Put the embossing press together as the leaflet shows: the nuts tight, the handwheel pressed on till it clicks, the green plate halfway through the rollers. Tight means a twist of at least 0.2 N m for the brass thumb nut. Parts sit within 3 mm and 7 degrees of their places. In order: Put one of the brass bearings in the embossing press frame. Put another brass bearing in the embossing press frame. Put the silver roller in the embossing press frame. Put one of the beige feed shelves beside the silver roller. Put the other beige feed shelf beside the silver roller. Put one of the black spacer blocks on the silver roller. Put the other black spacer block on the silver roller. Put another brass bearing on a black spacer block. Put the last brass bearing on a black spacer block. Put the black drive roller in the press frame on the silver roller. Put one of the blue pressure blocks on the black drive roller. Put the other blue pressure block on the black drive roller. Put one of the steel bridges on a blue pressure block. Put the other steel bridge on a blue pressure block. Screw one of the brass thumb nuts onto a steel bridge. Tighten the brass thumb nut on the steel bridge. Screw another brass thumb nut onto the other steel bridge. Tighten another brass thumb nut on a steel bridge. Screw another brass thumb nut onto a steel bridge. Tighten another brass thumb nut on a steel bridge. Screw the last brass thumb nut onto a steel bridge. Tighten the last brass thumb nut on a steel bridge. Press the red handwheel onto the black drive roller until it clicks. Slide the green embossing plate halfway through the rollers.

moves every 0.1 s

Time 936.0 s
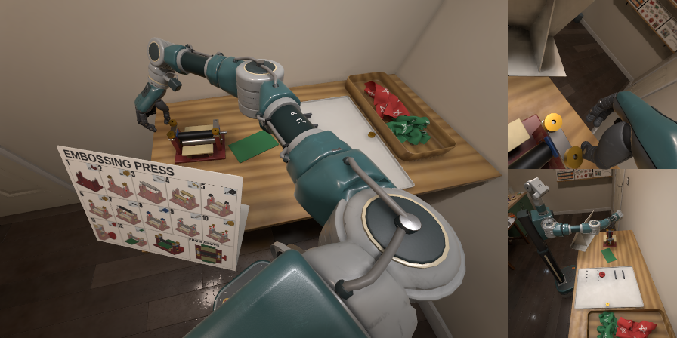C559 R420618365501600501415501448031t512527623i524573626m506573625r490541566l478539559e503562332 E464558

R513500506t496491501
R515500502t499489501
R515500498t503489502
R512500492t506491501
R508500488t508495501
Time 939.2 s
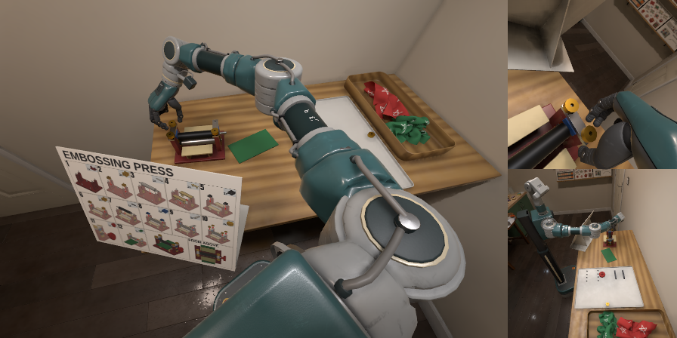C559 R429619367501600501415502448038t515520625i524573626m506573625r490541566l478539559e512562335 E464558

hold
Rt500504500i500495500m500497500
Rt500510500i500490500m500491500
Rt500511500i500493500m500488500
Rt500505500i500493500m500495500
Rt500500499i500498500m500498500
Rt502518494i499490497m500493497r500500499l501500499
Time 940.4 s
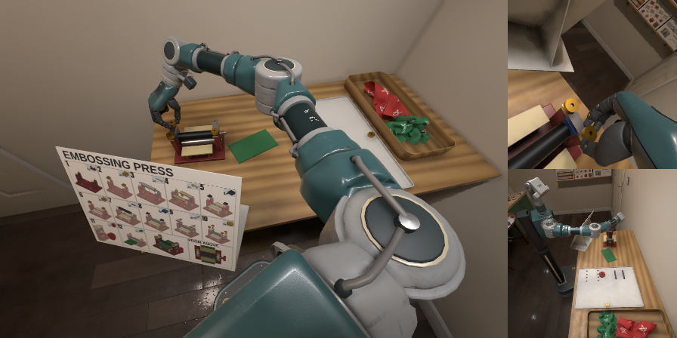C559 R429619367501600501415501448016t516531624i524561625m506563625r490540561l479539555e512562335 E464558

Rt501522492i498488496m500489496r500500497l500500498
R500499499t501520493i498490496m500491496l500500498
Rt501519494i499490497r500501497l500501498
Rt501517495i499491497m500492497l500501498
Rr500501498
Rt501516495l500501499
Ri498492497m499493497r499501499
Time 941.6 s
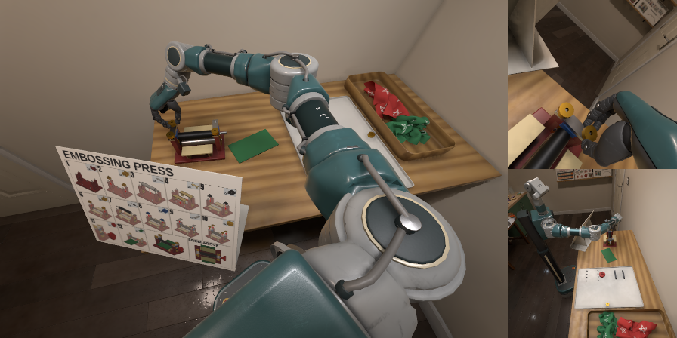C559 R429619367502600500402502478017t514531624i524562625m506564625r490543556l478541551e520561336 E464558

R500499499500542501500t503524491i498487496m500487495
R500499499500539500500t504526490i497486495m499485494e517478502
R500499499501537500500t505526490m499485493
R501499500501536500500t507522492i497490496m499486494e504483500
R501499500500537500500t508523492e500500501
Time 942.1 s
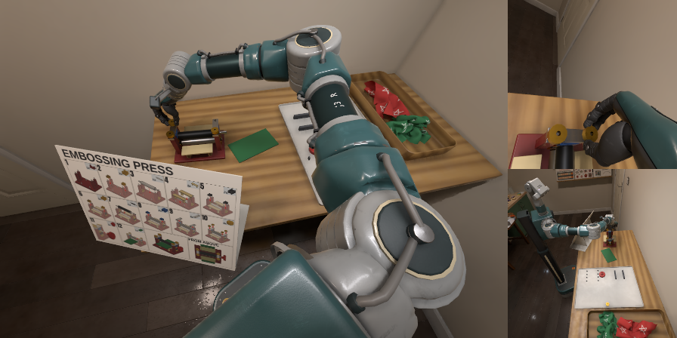C559 R429618367501600500410501543016t511532624i524560625m507565625r490543556l478541551e529550337 E464558

R502499501500534500500t509521492m499486494
R502499501501522500500t509520493i498491497
hold
hold
R502499501500504499500t510520493
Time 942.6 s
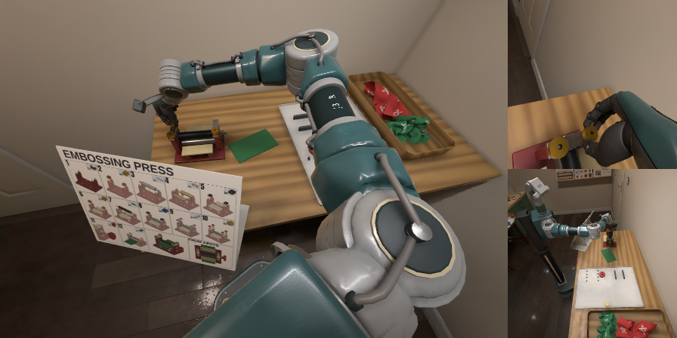C559 R429619367500600501423500564015t511532623i524561625m506565625r490543556l478541551e528552337 E464558

R501499500500519499500e491504500
R501499500500535499500t511519493
R501499500500543499500
R501499500500542499500
R502499500500528499500t512519493
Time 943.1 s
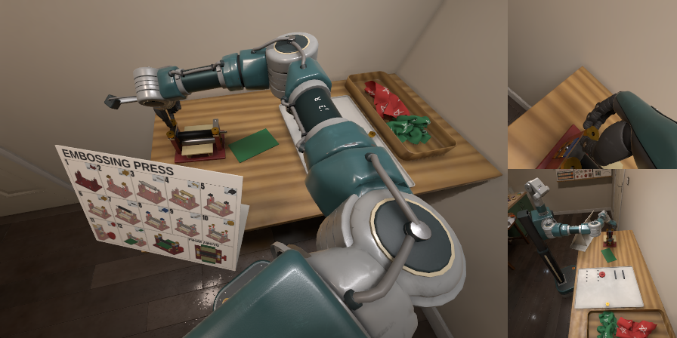C559 R428618367500600500471500596012t519535623i524557625m506566626r490543556l478541551e520553336 E464558

R504499500501513499500t503518494i498492497m499484493
R506499500t497514495i498492497m499481492
Rt494511496m500481491
Rt495508498i499494498m500485494
Rt499503499i500498499m500495498
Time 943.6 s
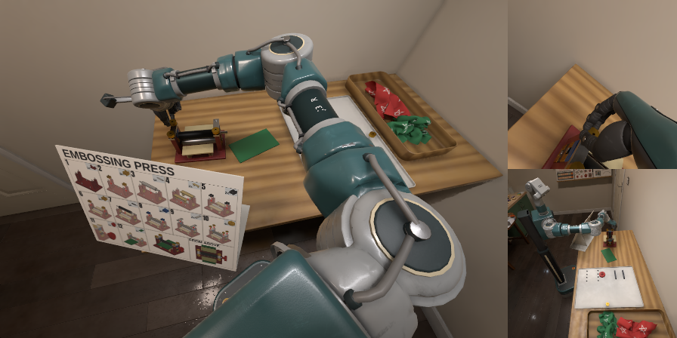C559 R428618367500600501476499597005t524541622i523555624m506565625r490543556l478541551e518553336 E464558

R506499499499501498500t500500499i500501500m499501500
Rt500499499i500502500m499501500
Rt499498500i499501500m499501500
Rt499497500i499501499m500501499
Rt498492501i499506499m500504499r500499501l500499501
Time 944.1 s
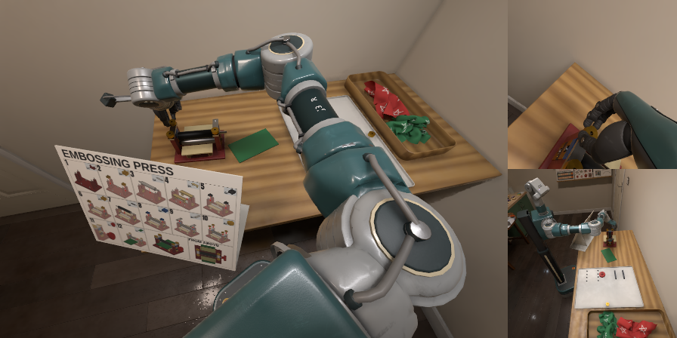C559 R428617367500600500476500597013t526538621i524562625m505569625r490543556l478541551e517553336 E464558

R504501500t493485502i500511499m501507499r500497503l501498503
Rt489482503i499512500m501504500r500498506l501498505
Rt488484502m501500500r500499504
Rt495495501i499502501r500500503
Rt500501500i500498500m500499500r500500502l500500502
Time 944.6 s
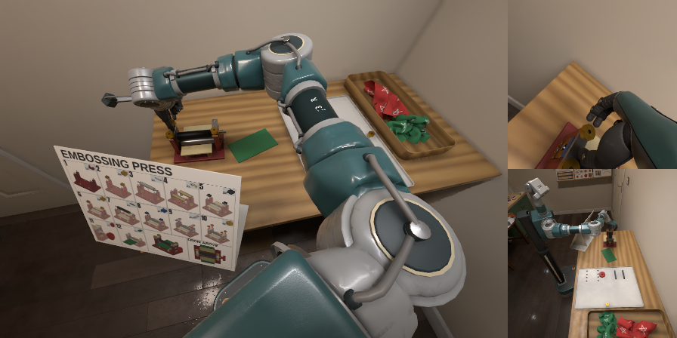C559 R429618367501600500477500597040t514518624i523574625m506572625r490540562l479539556e517553336 E464558

Ri500498500r500500502
Rt501502500r500500502l500500502
R500499499500497500500r500500502l500500502e501496501
R500499499500481500500r500500502
R500499499500463500500r500500502l500500502
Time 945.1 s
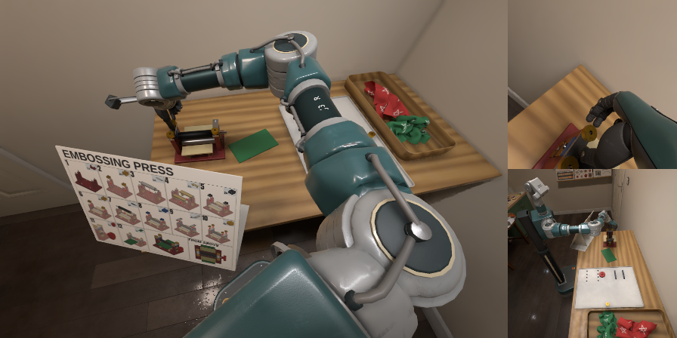C559 R429618367502600500460501592036t515521624i523573625m506572625r490540565l478539559e519552337 E464558

R501499499500453500500e530501504
R500499498500451500500e524497502
R499499498500456501500
R499498499500461501500
R500499499500463501500
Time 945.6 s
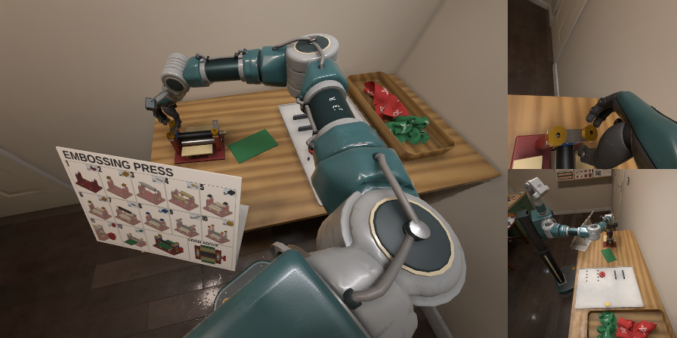C559 R429619367502600500407502537036t515521624i523573625m506572625r490540566l478539560e529553337 E464558

R500498499500463501500
R500499499500464501500
R499499499500473501500e488521498
R500500498500486501500
R500499498
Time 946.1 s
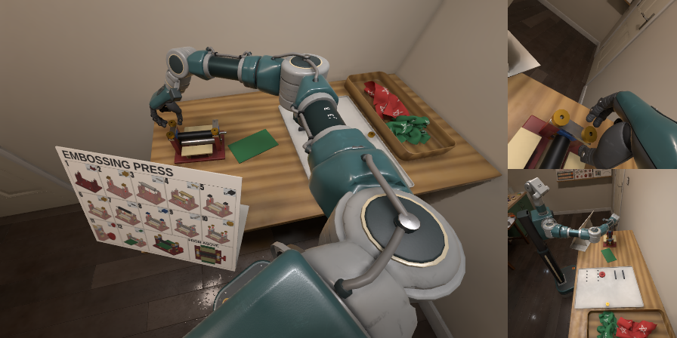C559 R429619367501600500400501494036t515521624i523573625m506572625r490540566l478539560e526561336 E464558

hold
hold
hold
R500500499t500503500i500498500m500497500
R500500500t500508500i500492500m500491500
Rt500511500i500489500m500489500
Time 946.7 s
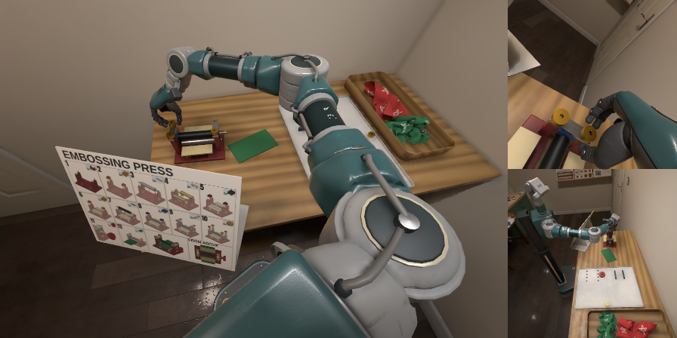C559 R429619367501600500400501494026t515526624i523568625m506567625r490540566l478539560e526562337 E464558

Rt500504499i500499500m500498499l501500499
Rt501517495i499493498m500493497r500500498l501500498
Rt504532486i498485495m499485493r500500497l501500497
R500499498t505541478i498479492m499480490r500500497
Rt505537481i498482493m499482491r500500497l501500497
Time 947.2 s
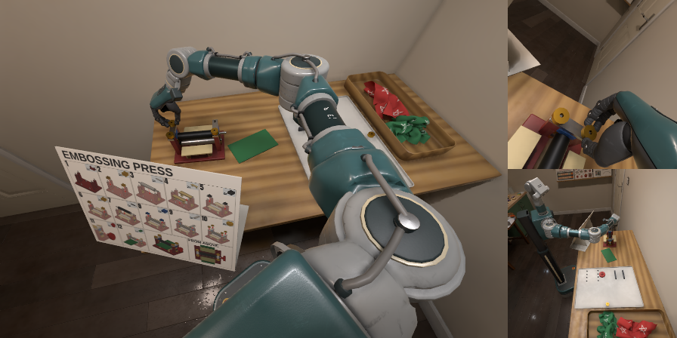C559 R429619367501600500400501494015t515533623i525563624m506563624r490540563l479539557e526562336 E464558

R499499498t504531487i497485495m500485494r500500497
Rt504532486i496485495m500484493r500500497l501500498
Rt504531486r500500497l500500498
Rt504530487i497486495m500485494l500500498
R499499498500502499500t504532485i497485494m499484493r500501497l500500498
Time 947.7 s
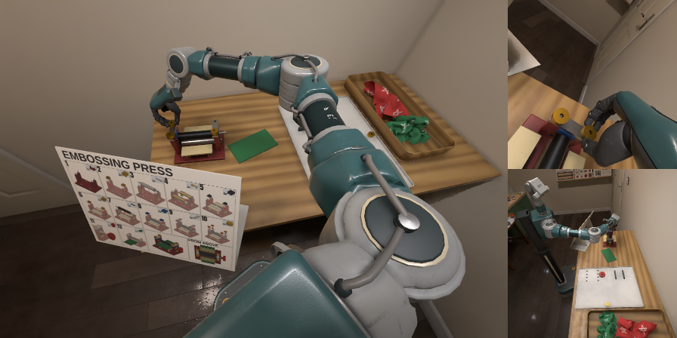C559 R429619367501600500400501494016t515532623i524563625m506563625r490540559l479539553e526562336 E464558

R499499498500513499500l500501498
R499499498501525500500t504530487i498486495m500485493
R500499498501532500500r499501499l500501499
R500499499501533500500
R500499499500533500500t510528488i497488496m499485493r500501499l500501499
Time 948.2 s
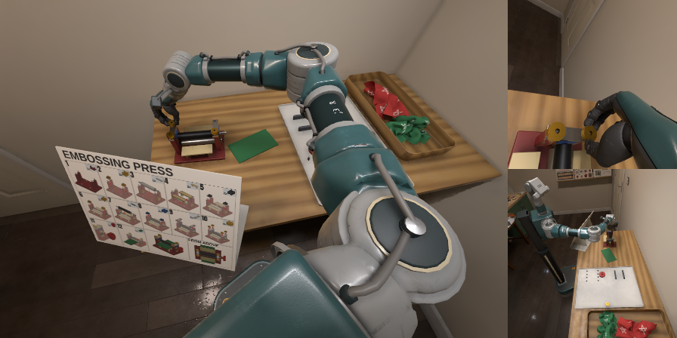C559 R429619367502600501408501539015t509533623i524562624m508563625r490541557l479540552e529557337 E464558

R500499498500531501500t512527489i497489496r500501499e496488501
R500499499500520500500t514526490i498490497r500502499l500501499
R500499498500509500500t516525491i498491497m498486494
hold
Rt517524491
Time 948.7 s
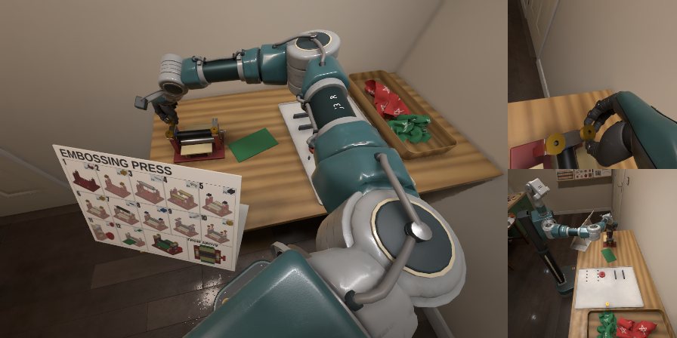C559 R429617367501600500420500560014t509534623i525564625m506562624r490543556l478542550e528552337 E464558

R499499497500503499500t516522491i497489496m499489495
R498499497500517499500t516521492m499490496
R499499496500533500500i497487496
R498499495500543500500t517523490i497485494
R496499494500542500500i497484494m500498499e469500497
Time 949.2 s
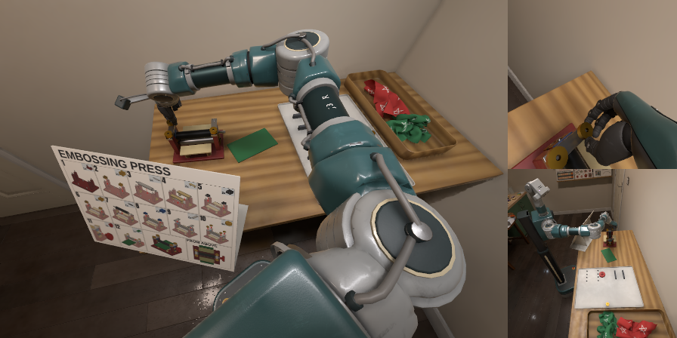C559 R429617367502600500455501589008t510536622i524566625m505553621r490543556l478542550e523552337 E464558

R494498495501527500500t515520492i497483494m501503502e476499497
R495498496501511500500e488499498
Rt515522490
Rt515520492i498485495
Rt512514495i498489497
Rt504505499i499496499
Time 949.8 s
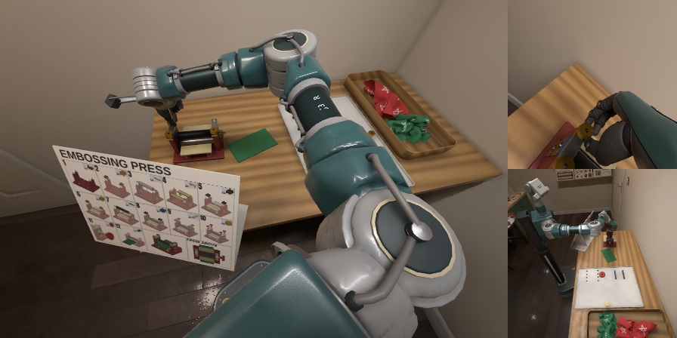C559 R429617368502600501471500596010t512535623i523565625m506556623r490543556l478542550e517551336 E464558

Rt500499500i500501500
Rm500501500
Rt502499500i501502500m500502500
Rt502499500i500502500m500503500
Rt503494500i500506500m500509500r500499501l500499501
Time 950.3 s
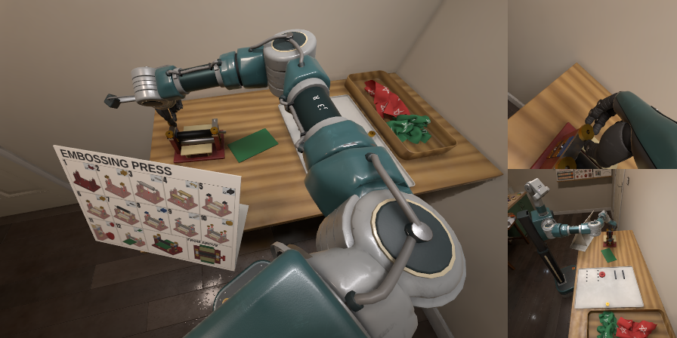C559 R429617368502600501471499596017t510531623i523568625m506559623r490543556l478542550e517551336 E464558

Rt505488500i500509500m501515501r500499502l501497503
Rt505487501i501506501m501516502r500498506l500499504
Rt503492501i501502500r500499504l500499503
Rt501498501i500498500m500502501r500499506l501500505
Rt500502501r500499505l501499504
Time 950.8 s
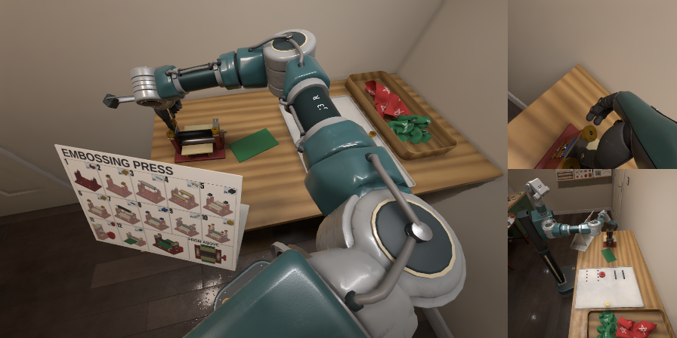C559 R429617367502600501470500595042t515518624i524574625m507576625r490541562l478539555e518551336 E464558

R501497498t500502500m500497500l501500504
R503483498l500500502
R509470499500499500500r500500501
R529475500
R550491501500498500500e551492502
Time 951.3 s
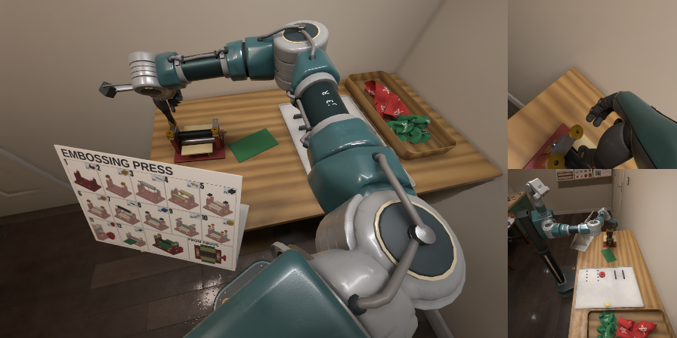C559 R434609367501600501469500595038t515520624i523573625m507573625r490540566l479539559e525548337 E464558

R563502502500498500500
R564504502500497500500
R563505502500497499500
R563506501499497499500e562504486
R563506502499497499500e563504480
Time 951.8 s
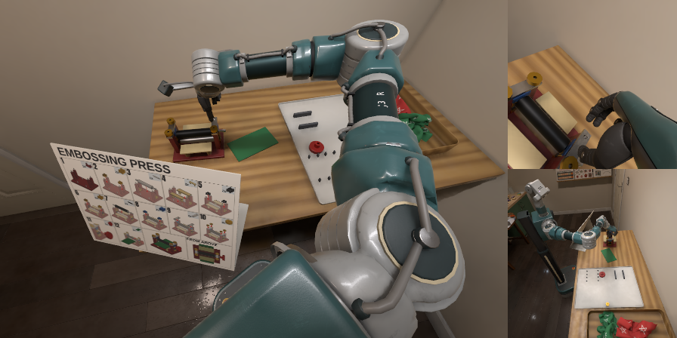C559 R466610368502600500465500594038t515520624i523573625m507573625r490540566l479539559e557548333 E464558

R563506502500496500500e560505475
R564508502500496500500e559508469
R564505502500496500500e555506465
R563505502500496500500
R563505502500496500500
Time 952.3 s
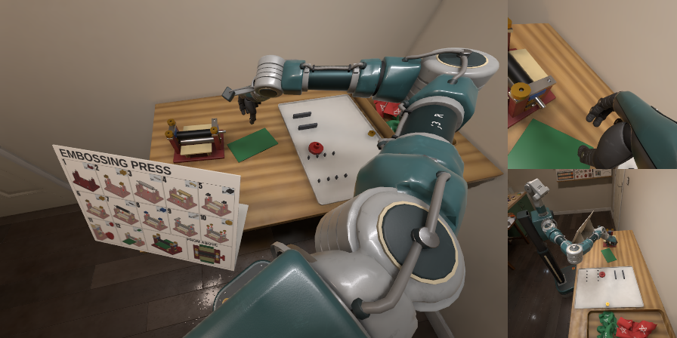C559 R499614369501600500458500591038t515520624i523573625m507573625r490540566l479539559e586551316 E464558

R563505502500496499500
R563506502500496499500
R563506502500497500500
R564506502500497500500
R564505502500496500500e521507461
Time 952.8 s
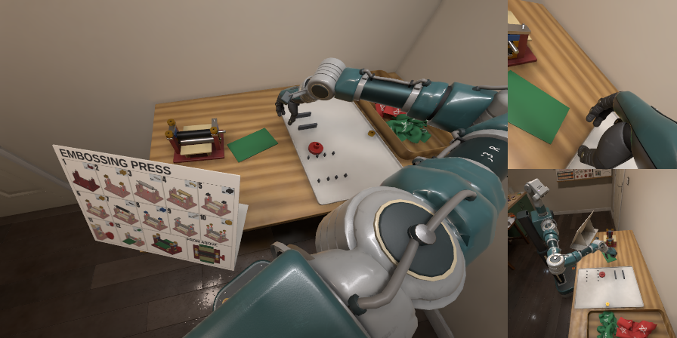C559 R532617371501600500452500588038t515520624i523573625m507573625r490540566l479539559e604554294 E464558

R564506502500496500500e517507465
R563506502500496500500e514506468
R563506502500496499500e510505474
R563505503500496499500
R563505503500496500500
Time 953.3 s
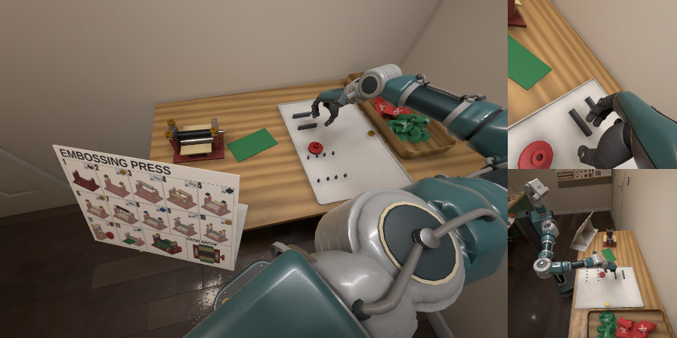C559 R565621372501600500446501584038t515520624i523573625m507573625r490540566l479539559e611557278 E464558

R563506502500496500500
R563506502500496499500e501511493
R563506502500497499500e499514500
R563506502500497500500
R562507502500497500500
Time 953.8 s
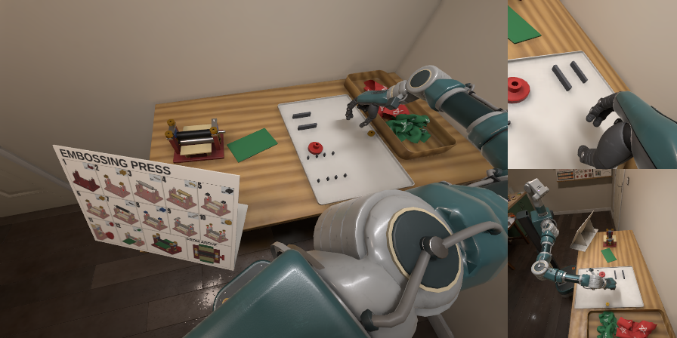C559 R599624373500600499441501581038t515520624i523573625m507573625r490540566l479539559e611562275 E464558

R558508503500497499500
R546512502
R532514501501499499500
R517509500
hold
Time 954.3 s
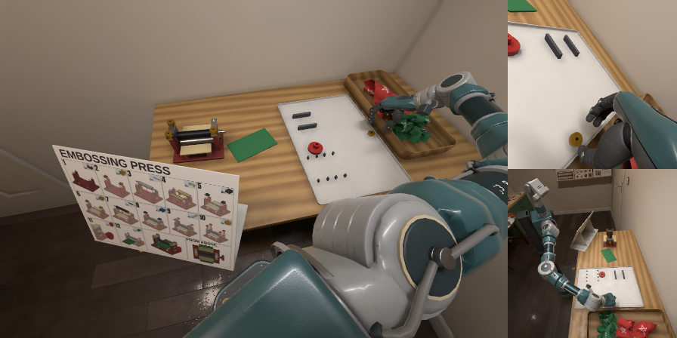C559 R620630374501600500439501579038t515520624i523573625m507573625r490540566l479539559e608565282 E464558

hold
R498499498
R498501498
R498510498499499500500
R497519499
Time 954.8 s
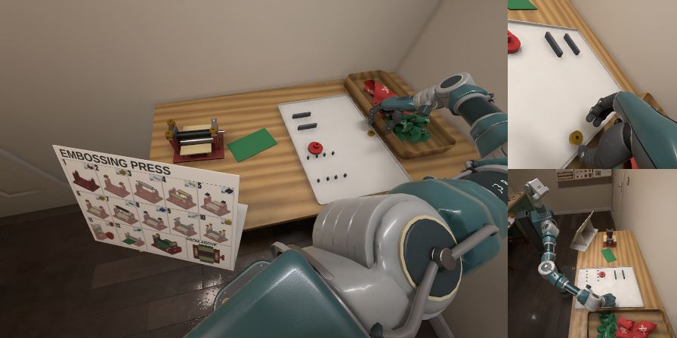C559 R620632374501600499439501579038t515520624i523573625m507573625r490540566l479539559e608565283 E464558

R497522500
R498521499
R499516498
R499510498
R498504498
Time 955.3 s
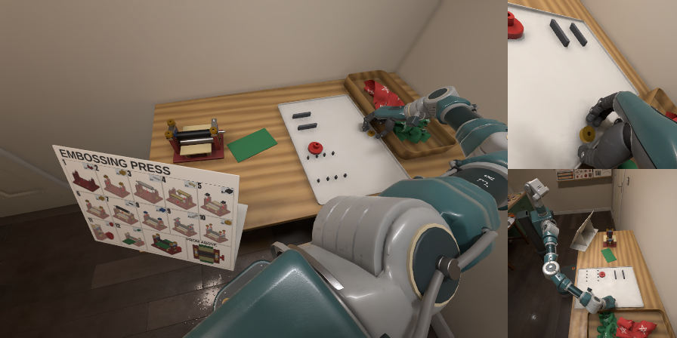C559 R620641374501600499438502579038t515520624i523573625m507573625r490540566l479539559e606568286 E464558

hold
hold
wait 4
R497498498
hold
hold
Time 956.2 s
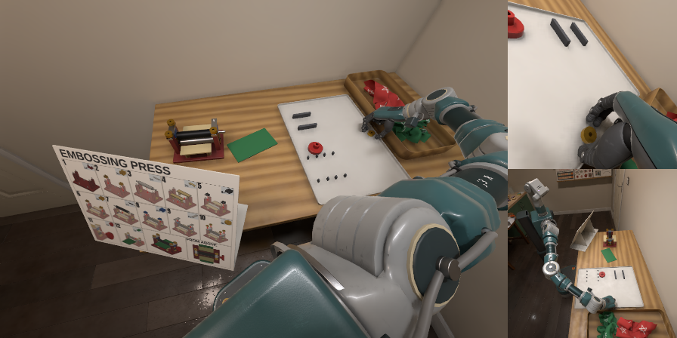C559 R620642374501600499438502579038t515520624i523573625m507573625r490540566l479539559e606568285 E464558

hold
Rt500504500i500495500m500495500
hold
Rt500504500i500495500m500495500
Rt500504500i500495500m500495500
Ri500495500m500495500
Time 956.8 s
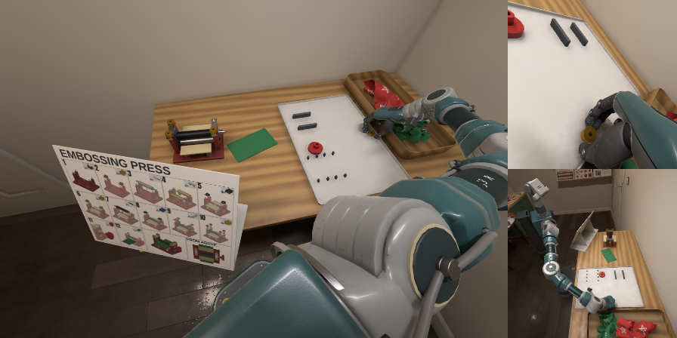C559 R620642374501600499438502579027t516525624i523567625m507567625r490540566l479539559e606568285 E464558

Rt499504500i500495500m500495500
Rt499504500i500495500m500495500
Rt500499500i500495500m500495500
Rt500503499i500499499m500499499
Rt501511497i499497498m499497498r500500498l500500498
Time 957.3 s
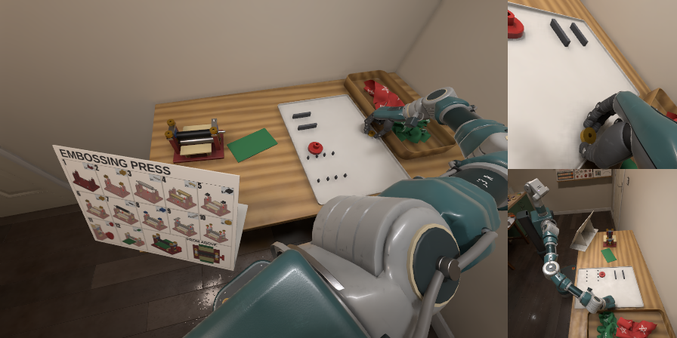C559 R620642374501600499438502579021t515525625i524561626m507561626r490540566l479539559e606568285 E464558

Rt502519495i499495498m499495497r500500497l501500497
Ri499493498m499493497
Ri499491498m500492497r500500497l501501497
Rt501515496i499490497r500500497
Rl500500498
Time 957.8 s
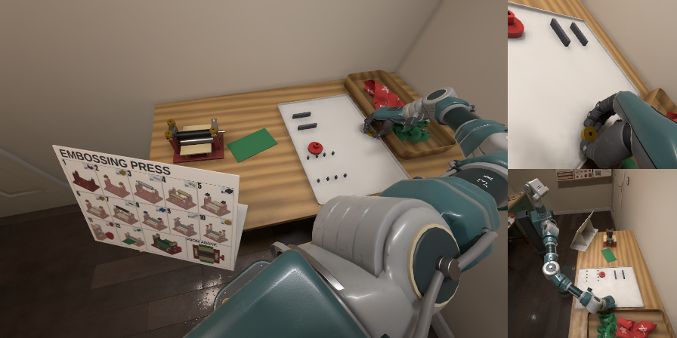C559 R620642374501600499438502579018t516529624i524562625m506562625r490540562l479540555e606568285 E464558

Rr500500497l500500498
hold
R497490498r500501497l500501498
R494473498500499500500
R480466497500495500500
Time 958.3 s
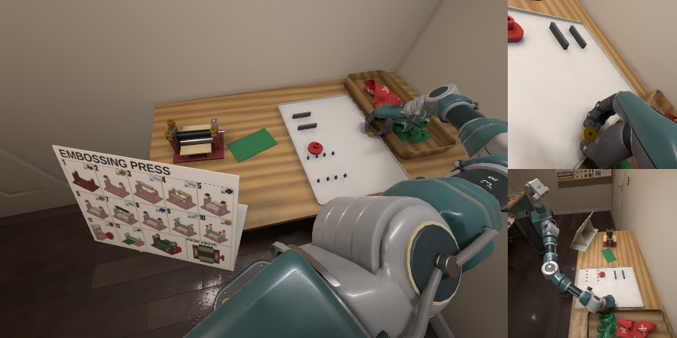C559 R619637374501600499438502578018t515529624i524562625m506562625r490541558l479541552e607566284 E464558

R458472496500491500500r499501499l500501499
R441481497500488500500
R435487497500486500500
R434489497500484500500t501516495r500501499
R434490497500483500500
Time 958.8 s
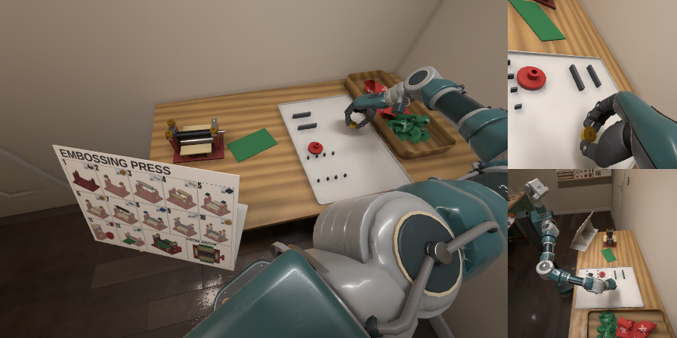C559 R592628373502600499422502563018t515529624i524562625m506562625r490542557l478542551e609563281 E464558

R434490497500482500500
R434490496500481500500
R434490496499481501500
R434489497499480501500
R435490497500480501500
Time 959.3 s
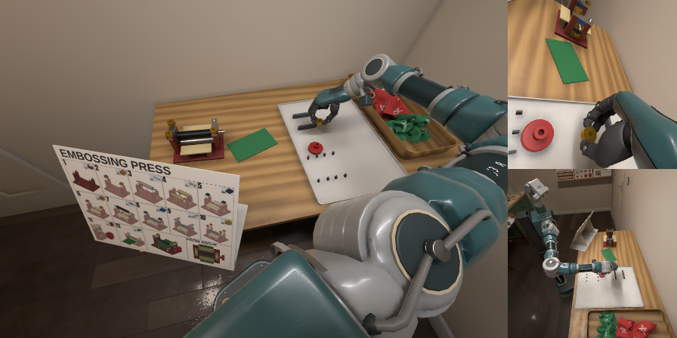C559 R558623373502600499406502534017t515529624i524562625m506562625r490542556l478542551e605558291 E464558

R435490497500480500500
R435490496500480500500
R434489496500479501500
R435489496500479501500
R435489496500480500500e462484538
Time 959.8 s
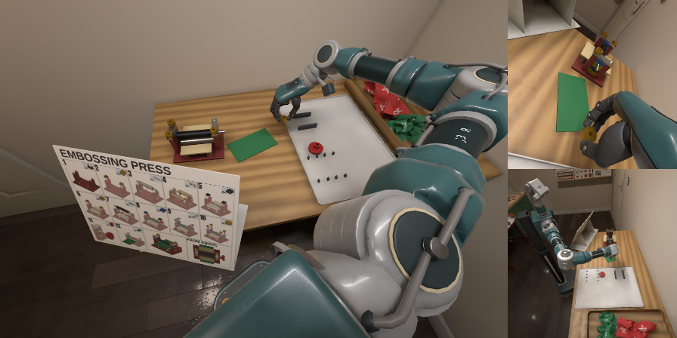C559 R524618372502600499400502497017t515529624i524562625m506562625r490542556l478542551e592552310 E464558

R435490496500481500500e458483536
R435490496500482501500e454486535
R436489496500483501500e450487532
R436489495500483500500
R436490496501484500500
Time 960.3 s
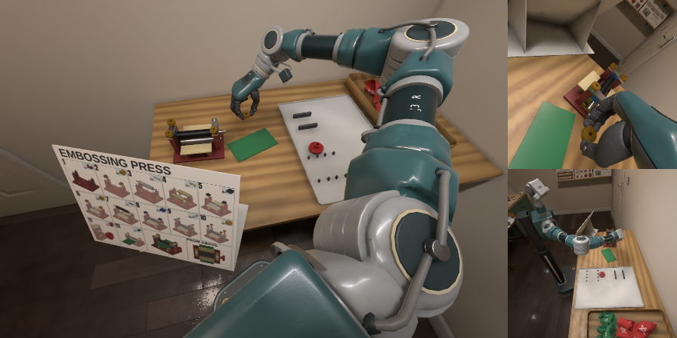C559 R491612371502600500406502465017t515529624i524562625m506562625r490542556l478542551e568543328 E464558

R436492496500486501500
R444496496500489501500
R456503496500492500500e456503511
R473506497501495500500e471502506
R488504498
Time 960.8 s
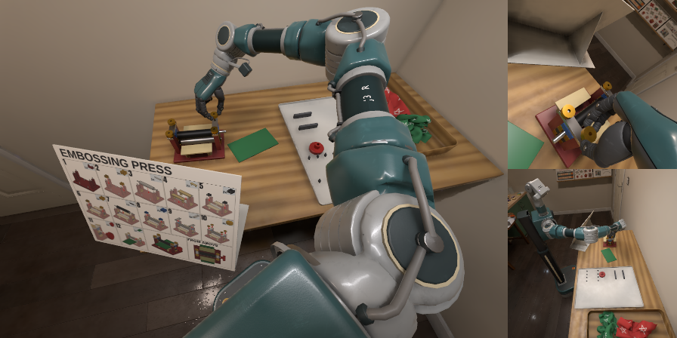C559 R466613370502600500414502448017t515529624i524562625m506562625r490542556l478542551e545544335 E464558

hold
R501499499
hold
R501499500500501501500
R502499501
